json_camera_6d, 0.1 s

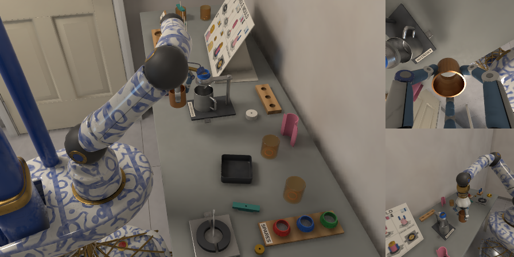R -52 -120 1243, 3 73 68, -81 42 -40, 51, tips 0 -34 146, 26 16 146, -31 19 146. Base. Camera 1707, -3 -73 -68
{"arm": {"position": [-0.052, -0.120, 1.243], "rotation": [0.580, 0.544, -0.607, -0.814, 0.418, -0.403], "gripper": 0.051, "thumb": [0.000, -0.034, 0.146], "index": [0.026, 0.016, 0.146], "middle": [-0.031, 0.019, 0.146]}, "base": [0.000, 0.000, 0.000]}

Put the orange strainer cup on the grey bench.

{"arm": {"position": [-0.051, -0.078, 1.282], "rotation": [0.398, 0.617, -0.679, -0.917, 0.295, -0.268], "gripper": 0.036, "thumb": [0.000, -0.011, 0.138], "index": [0.002, 0.003, 0.135], "middle": [-0.003, -0.002, 0.132]}, "base": [0.000, 0.000, 0.000]}
